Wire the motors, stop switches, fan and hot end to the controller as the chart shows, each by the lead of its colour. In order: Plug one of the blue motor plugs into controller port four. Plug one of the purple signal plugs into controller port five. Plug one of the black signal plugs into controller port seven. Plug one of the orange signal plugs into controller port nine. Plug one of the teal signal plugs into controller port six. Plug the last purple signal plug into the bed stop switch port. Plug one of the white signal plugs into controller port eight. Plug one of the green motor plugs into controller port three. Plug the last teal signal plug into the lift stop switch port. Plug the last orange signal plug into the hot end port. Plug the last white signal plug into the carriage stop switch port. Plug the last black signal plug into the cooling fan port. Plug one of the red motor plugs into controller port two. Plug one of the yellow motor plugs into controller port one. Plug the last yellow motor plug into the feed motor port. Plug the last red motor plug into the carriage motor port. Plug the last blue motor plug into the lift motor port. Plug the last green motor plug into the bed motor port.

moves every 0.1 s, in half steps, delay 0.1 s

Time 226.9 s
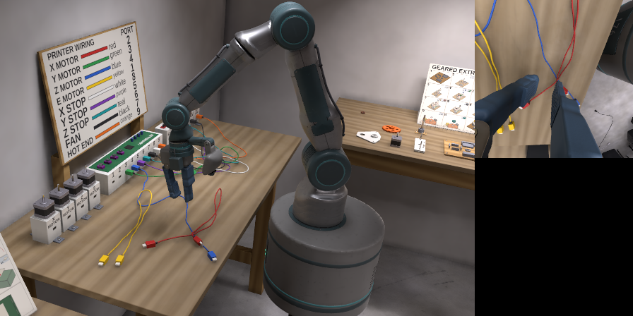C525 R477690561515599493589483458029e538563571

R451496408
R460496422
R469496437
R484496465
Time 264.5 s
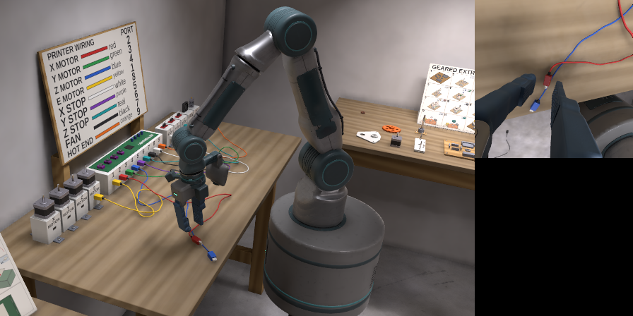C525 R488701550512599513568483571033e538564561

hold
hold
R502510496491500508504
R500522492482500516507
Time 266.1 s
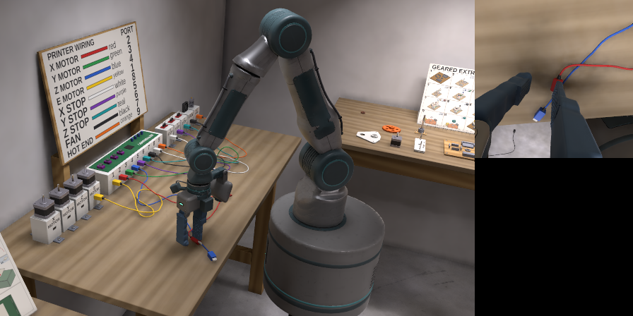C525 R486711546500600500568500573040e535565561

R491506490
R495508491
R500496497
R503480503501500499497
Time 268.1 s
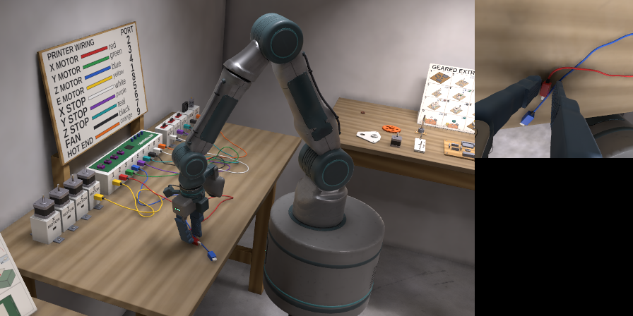C525 R487712551510599513559483579024e530568559

R500518500500500500489
R500510497
R498502494
R498504494500500500478
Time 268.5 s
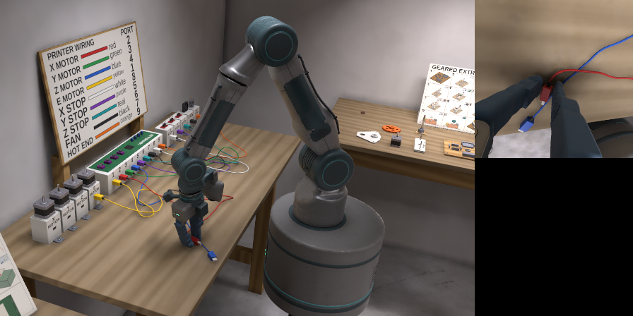C525 R486715551510599514559483579015e527570558

hold
hold
hold
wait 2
R500482497500506503500
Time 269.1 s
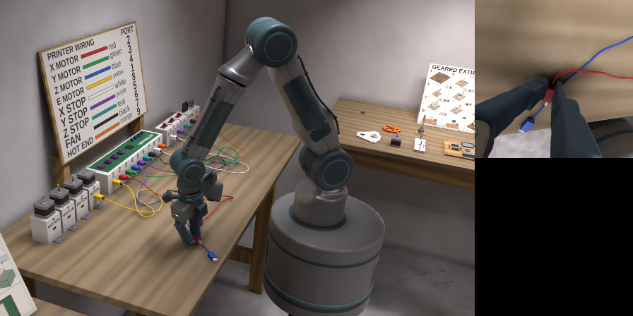C525 R486715550511598514558482579012e526570557

R500456497500512503500
R503432500498518501500
R502416499500522500500
R494406487500528500500
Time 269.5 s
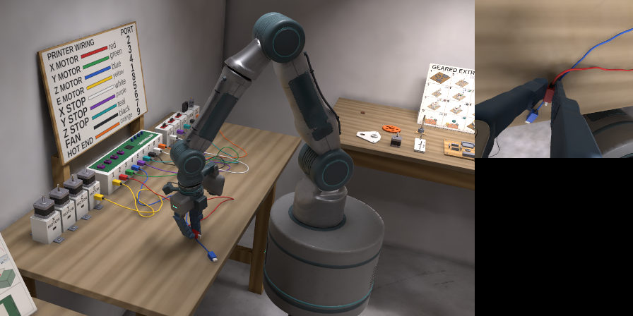C525 R486707550511599513565484574012e533567560

R488404473499532499500
R482406461499534499500
R477412452498536499500
R475416450500536500500
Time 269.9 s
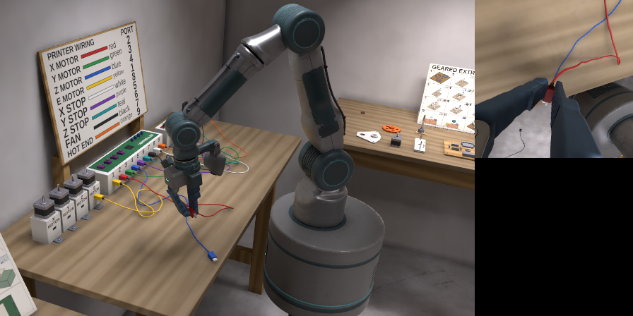C525 R483687544513599510580484558012e543562562

R474418451500536500500
R475418450498536499500
R475418449498536499500
R474418448498536499500
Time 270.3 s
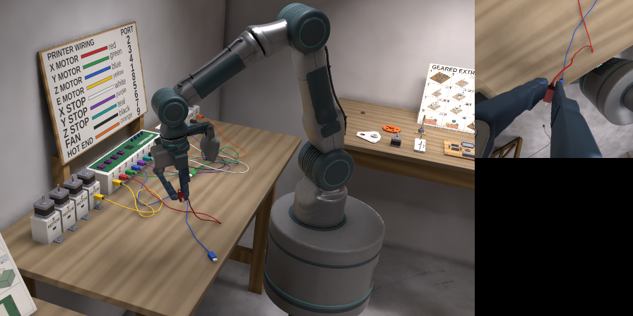C525 R477670533515599506593484534012e545561561

R473418448498536499500
R474420449498536500500
R473420449500538500500
R474418450500538500500
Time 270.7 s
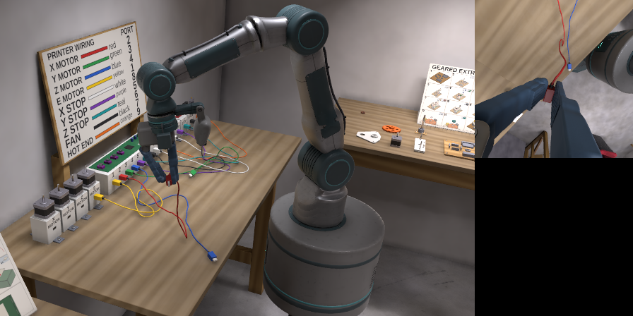C525 R471652522516599501598483508012e544562559

R474418450498536500500
R475418449498536500500
R473418449498536500500
R473420448498536500500
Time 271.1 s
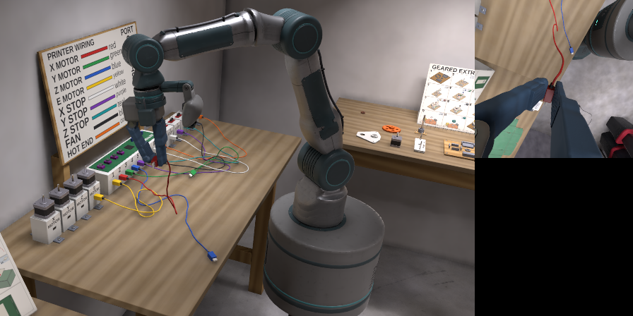C525 R465635511516599497597484481012e539564556

R474422451498536501500
R479430457500530500500
R483444466499524498500
R490470480497514499500
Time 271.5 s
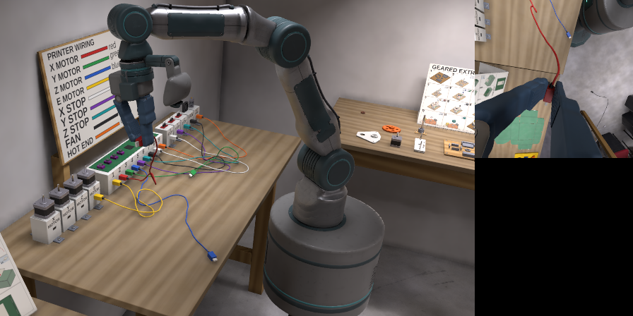C525 R459618500515599493589484457012e532569550

R497490495
hold
hold
R503498501
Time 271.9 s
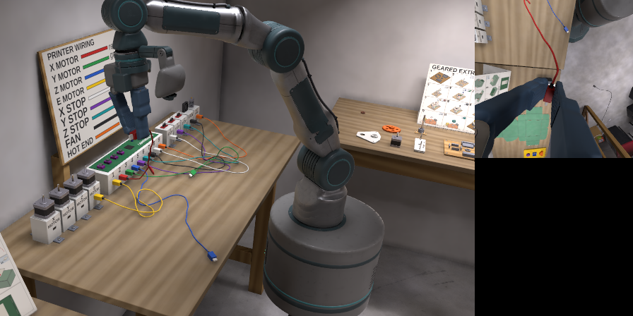C525 R457614498515599491586483452012e529571548

hold
hold
hold
hold
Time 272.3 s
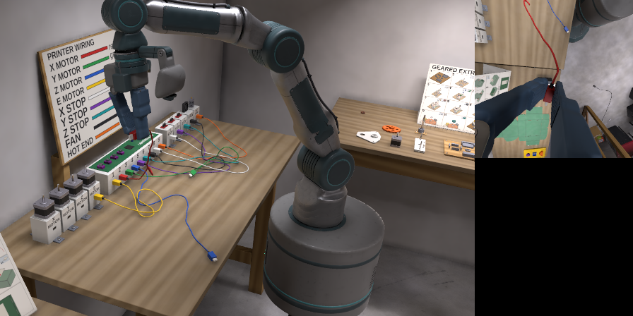C525 R457615498515599491586483452012e529571548

hold
hold
hold
hold
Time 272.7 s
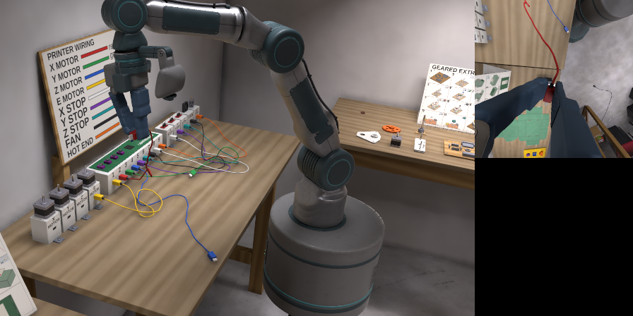C525 R457615498515599491586483452012e529571548

hold
R507484484
R511474471
R511480478
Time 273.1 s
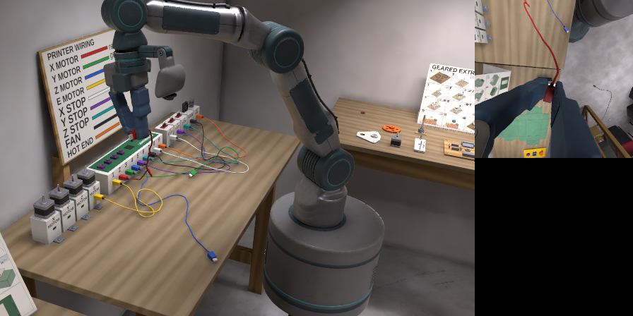C525 R457613496515599491586483452012e529571548

R506492494500502500500
R504496503
R504496502500500500500
hold
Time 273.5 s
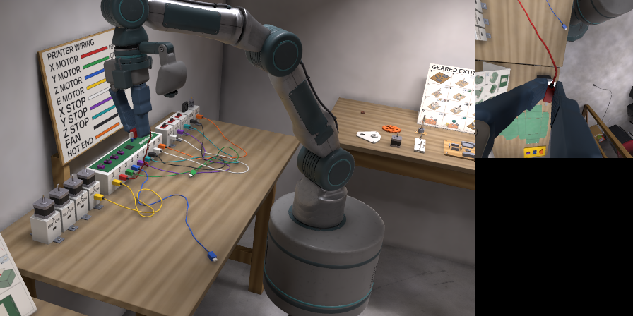C525 R458611493514599491586483451012e528572546

hold
R505490493
R506486487
R506490490
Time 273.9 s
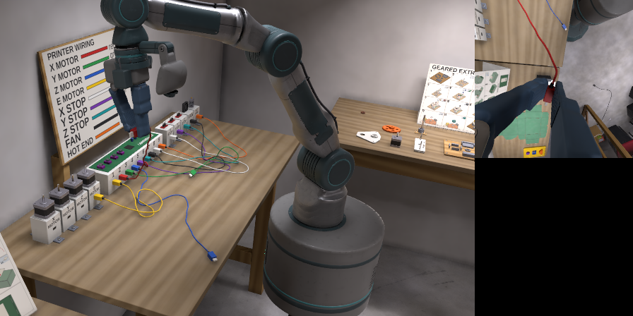C525 R458611493515599492586483451012e527573545

R505494497
hold
hold
hold
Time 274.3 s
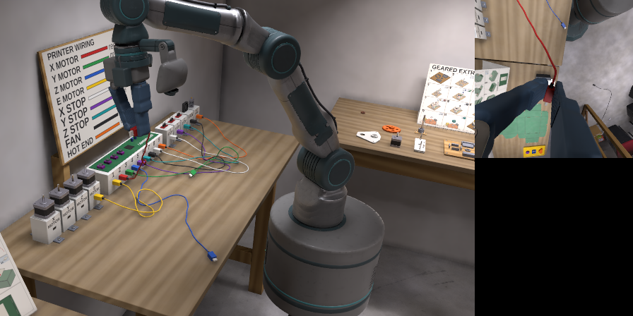C525 R458610491515599492586483451012e527573544

hold
R505492497
R507488492
hold
R503496498
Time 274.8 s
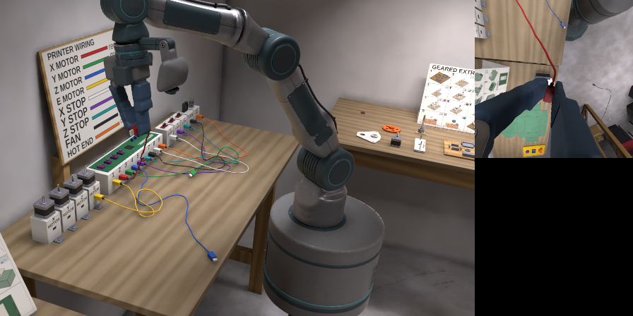C525 R459608490515599492586483451012e526574543

hold
hold
R505492497
R507488492
hold
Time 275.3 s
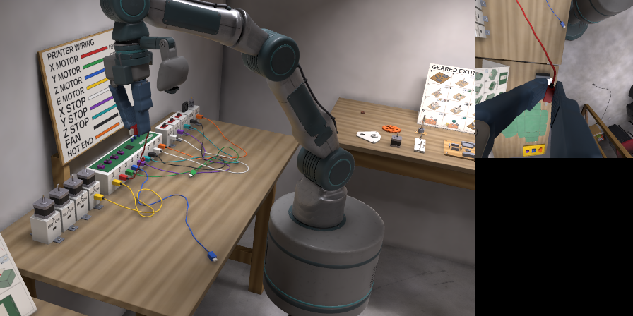C525 R459608489515599492586483451012e526574543

hold
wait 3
R504498500
hold
hold
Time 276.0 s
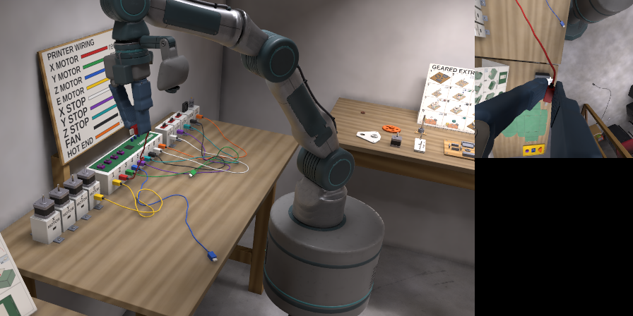C525 R459607488515599492586483451012e525575542

hold
R506490494
R509484488
R507488489
hold
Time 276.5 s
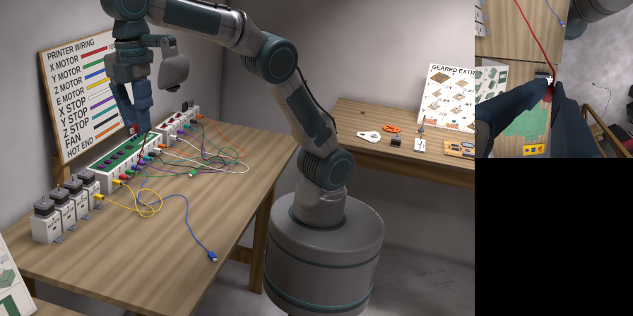C525 R460606487514599492586483451012e525576541

hold
hold
R506490494
R507486489
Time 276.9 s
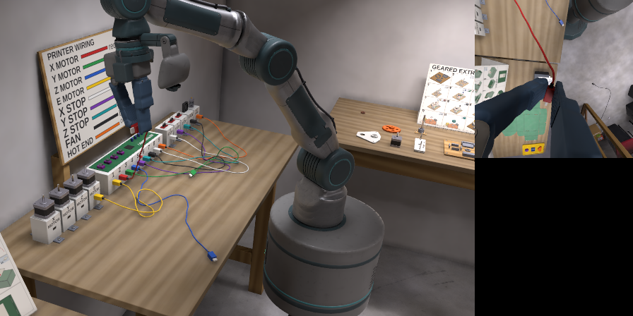C525 R460606486515599492586483452012e525576540

R507490492
hold
hold
hold
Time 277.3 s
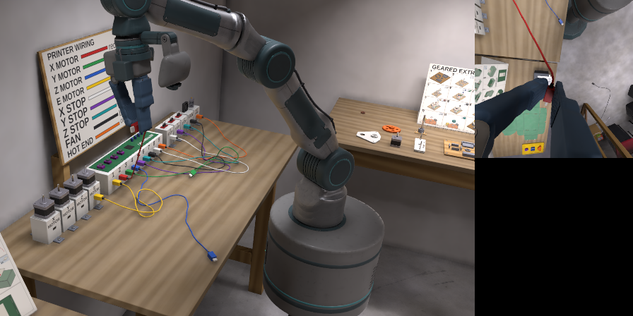C525 R460604484515599492586483452012e523577539

R506492494
R507488492
hold
R506494499
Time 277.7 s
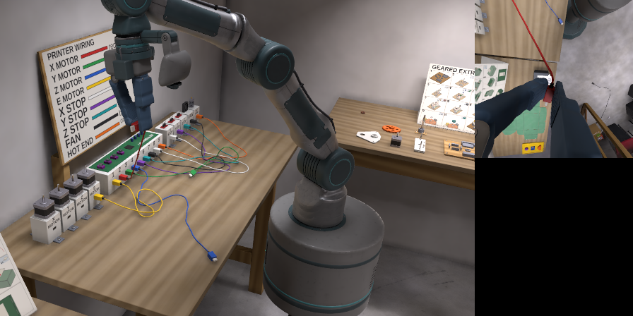C525 R460603484514599492586483451012e523578538

hold
hold
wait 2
R503518510500504500500
R503542521500506500500
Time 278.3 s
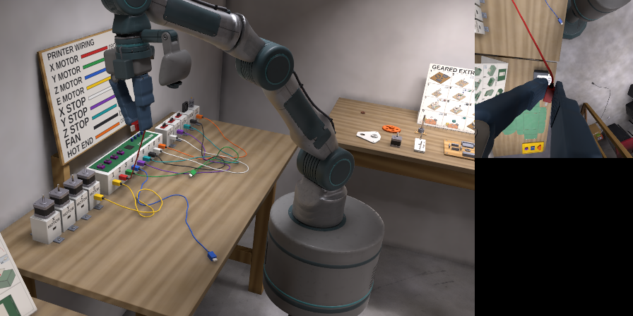C525 R461603483514599492586483451012e523579538

R501560534500510500500
R500574542498512501500
R498586546498512501500
R499592549501512502500
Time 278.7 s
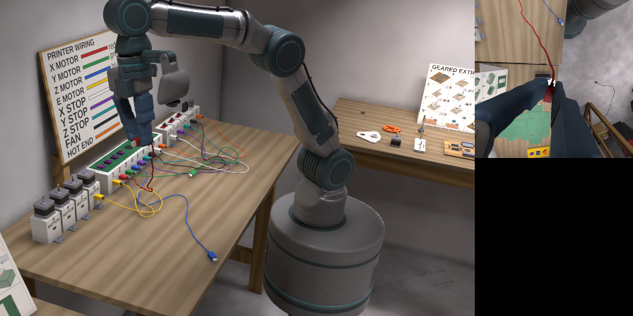C525 R460616489515598490582483446012e530571545

R500594549501514502500
R498594548501514502500
R498594550501514502500
R499594550500514500500
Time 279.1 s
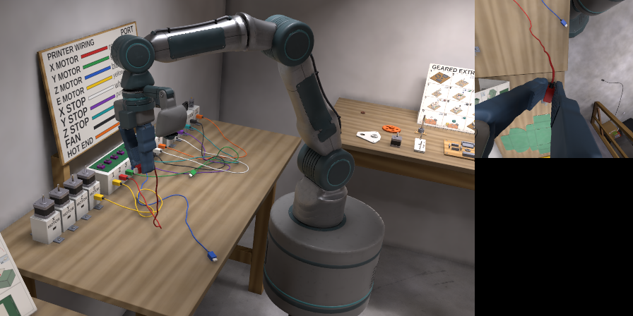C525 R460638500513599489576483438012e535567552

R499592548500514500500
R499592550500514503500
R499594548500514503500
R499594550500514500500
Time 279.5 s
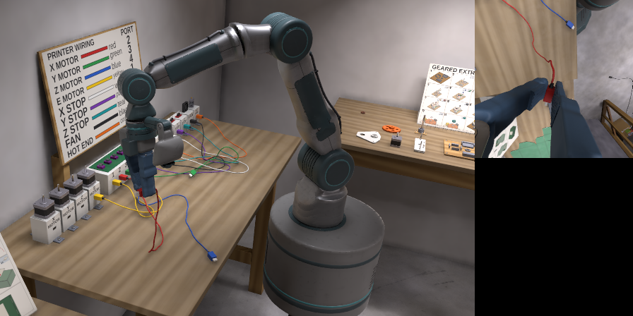C525 R459659510512599488569483430012e534566555

R497594550500514500500
R499594547501512501500
R501596543502512501500
R500594536502510501500
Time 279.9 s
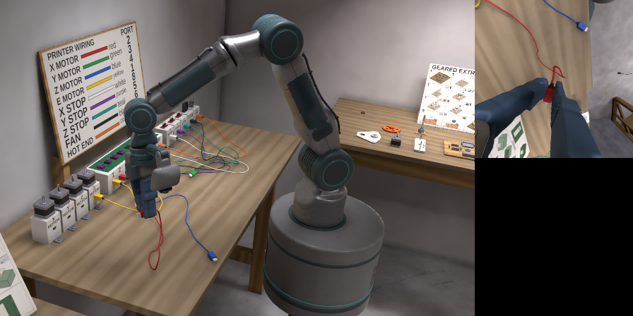C525 R458681521511598487562483423012e529569557

R499586524499506502500
R502574511499504502500
R502556504
R502542501
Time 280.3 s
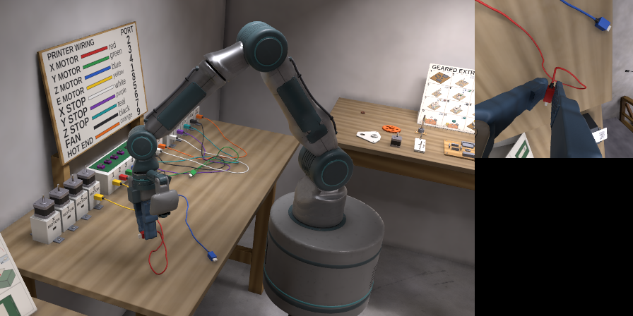C525 R458700526510598486557483420012e520574557

R502522501
hold
hold
hold
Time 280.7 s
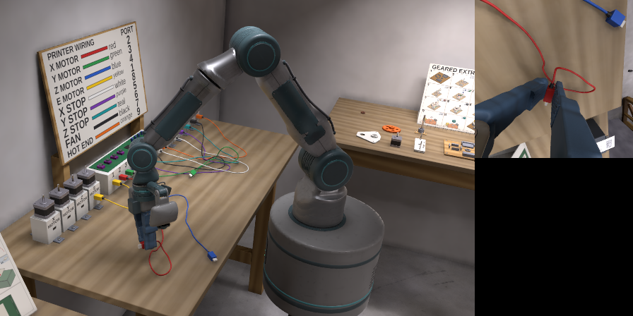C525 R458706526510599486557483420012e517576556

hold
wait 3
R491498496500514500500
R481498489500530500500
R477498487500534500500
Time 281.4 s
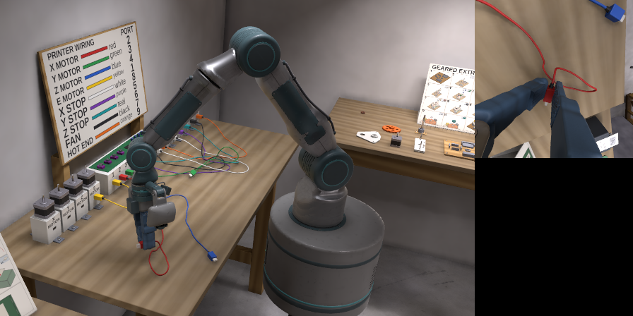C525 R456706525509599485551483416012e517576556

R479498488499534502500
R479498488499536502500
R478498489499536502500
R476498488499534502500
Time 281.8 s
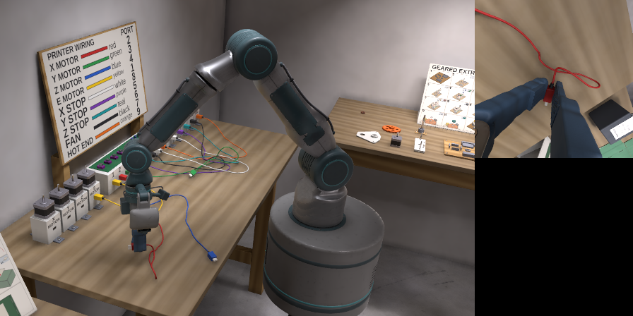C525 R451707522504599484527483405012e515578555

R476500488498534500500
R475502489498534500500
R475504491500534502500
R474504493500534502500
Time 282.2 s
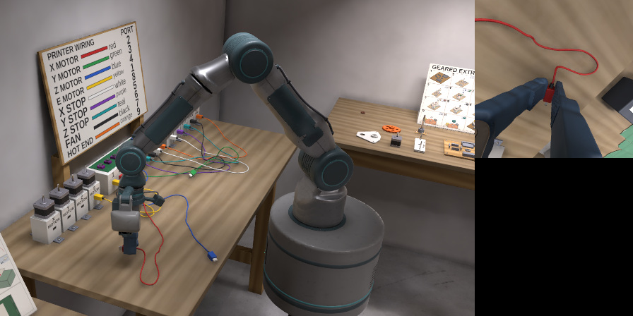C525 R445707520500599483501483401012e513580554

R472508493500536502500
R467512495500536500500
R465514495498534500500
R465518500498528500500
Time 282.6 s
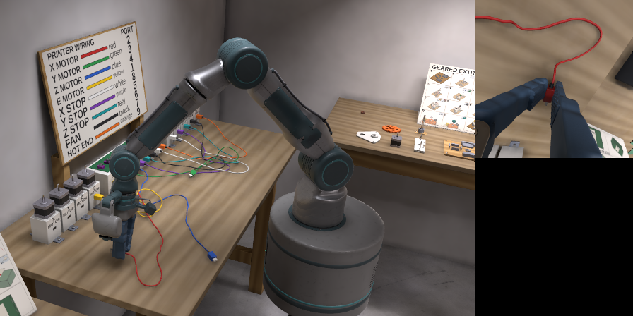C525 R438710518496599484475483405012e510583552

R466518504499520502500
R471516508501512502500
R478512511
R490506508
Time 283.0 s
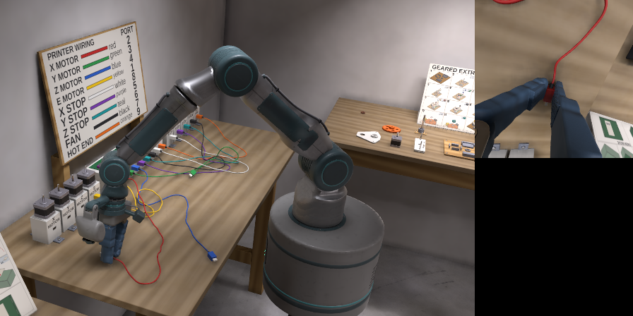C525 R431715519494599484462483409012e505588551

hold
R503496501
hold
R503498501500502500500
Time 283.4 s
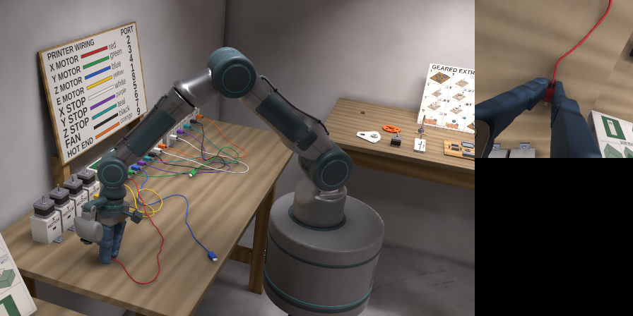C525 R429715519493599484462483409012e504589552

R503496507500514500500
R504492516500526500500
R506490517500532500500
R505492518498534501500
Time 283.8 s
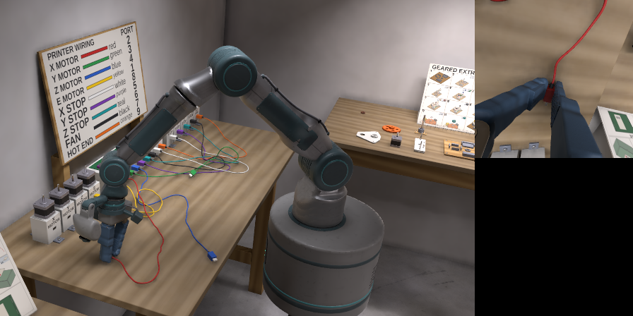C525 R430715521492599486450483415012e504588552

R506494517500534500500
R506496515500532500500
R507496515500532500500
R508496517500534500500
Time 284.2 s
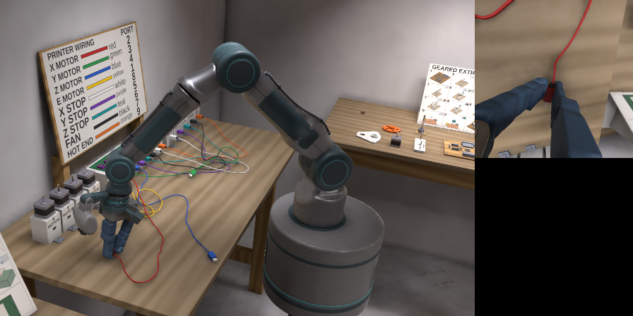C525 R431714525488599488431483430012e506586553

R508496518501534501500
R510500516502532501500
R512500514500532500500
R510500514500534500500
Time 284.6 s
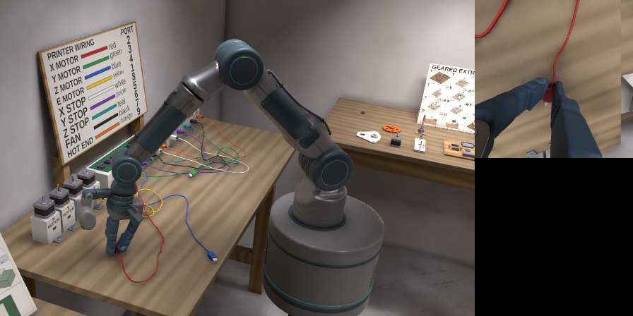C525 R432714528485599492415483450012e508584554

R512500516500534500500
R513500515499530502500
R509500510499518502500
hold
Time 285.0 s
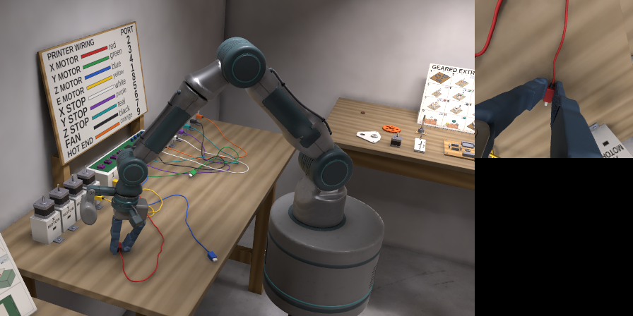C525 R434715531483598495406483471012e509583554

hold
hold
R502496501500500500527
hold
hold
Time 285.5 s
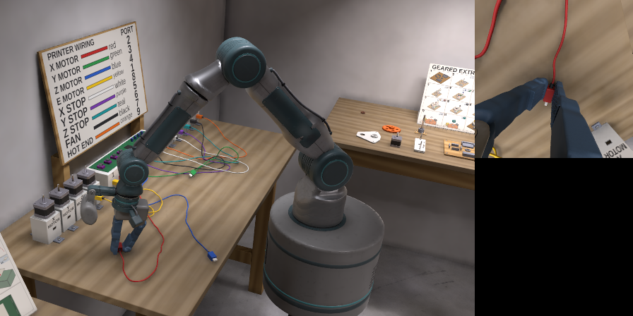C525 R434715531483599495406483472012e509583554

hold
hold
hold
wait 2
R503492489500494500500
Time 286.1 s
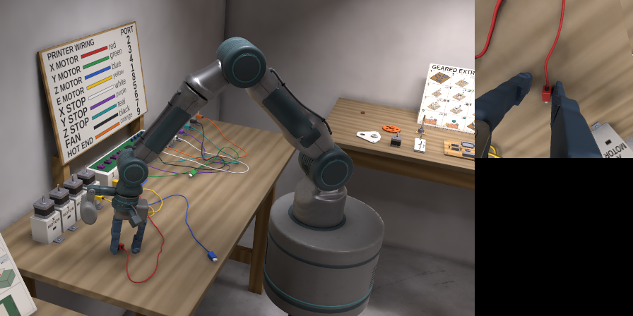C525 R434715531484599495406483472039e509583554

R504486474500488500500
R496484459500490500500
R487488453500494500500
R473494458500496500500
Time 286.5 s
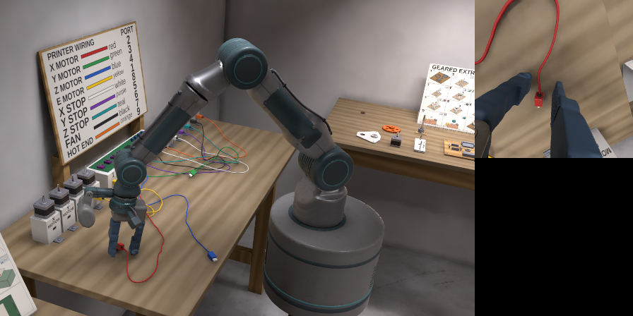C525 R433713525484599494408483466039e510583552

R461498468
R464500477
R472498483
R487496490
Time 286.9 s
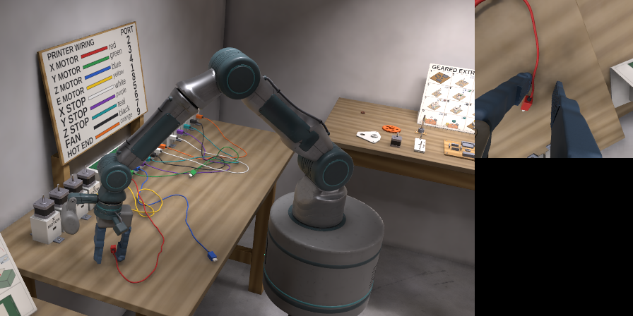C525 R426713518485599494408484465039e506588548

R497496497
hold
hold
hold
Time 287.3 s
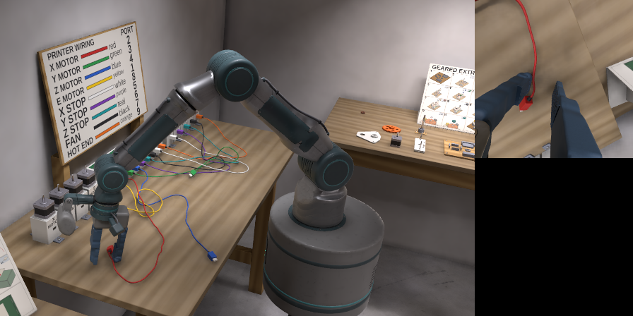C525 R424713517484599494408483465039e505590547

R499484502
R493474502
R480482501
R468498498
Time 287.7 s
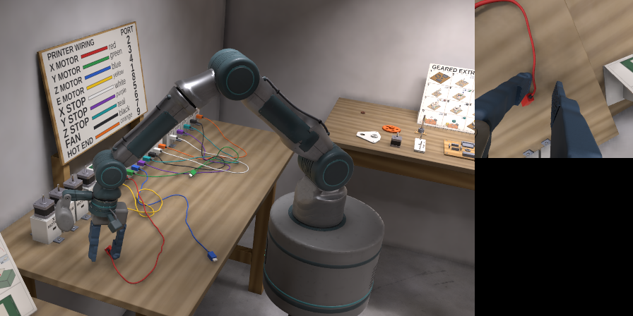C525 R423710517484599494408483465039e505589548

R471510497
R481512499
R494508500
hold
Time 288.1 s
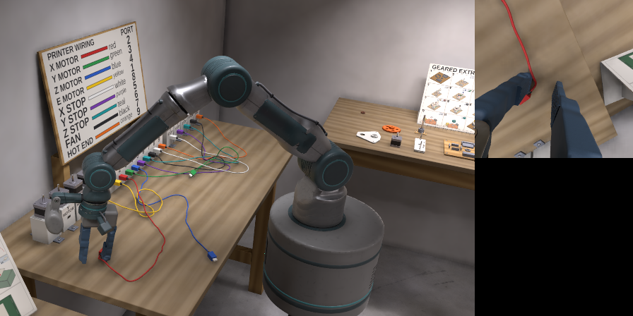C525 R417713516485599494408484465039e501594547

hold
hold
hold
R511488504
R517476506
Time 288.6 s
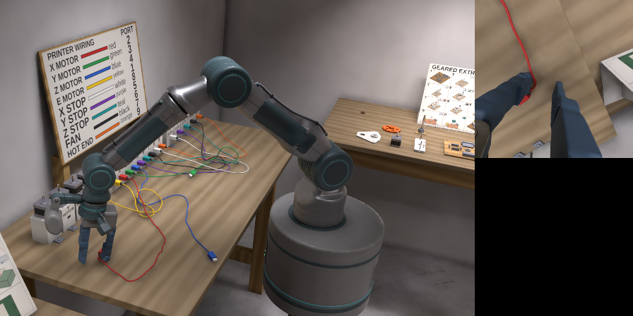C525 R417713516484599494408483465039e501594547

R516460508
R513456510500504500497
R515462517500516500500
R515472527500528500500
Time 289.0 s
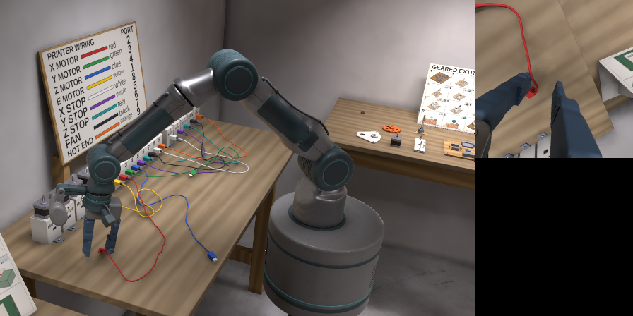C525 R420706518484599494408483466039e505589548

R517480533500532500500
R517484531500534500496
R516486532500534500500
R515488528500532500500
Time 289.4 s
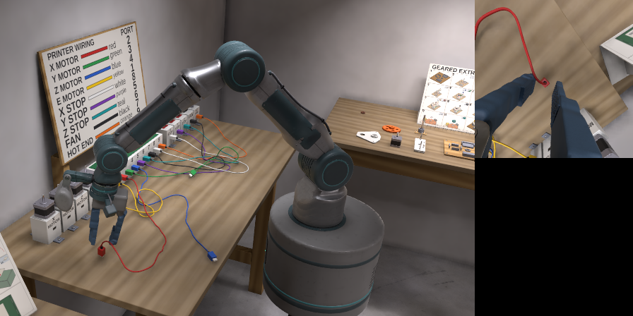C525 R423702524483599498402483488032e509584551

R511492519500520500500
hold
hold
hold
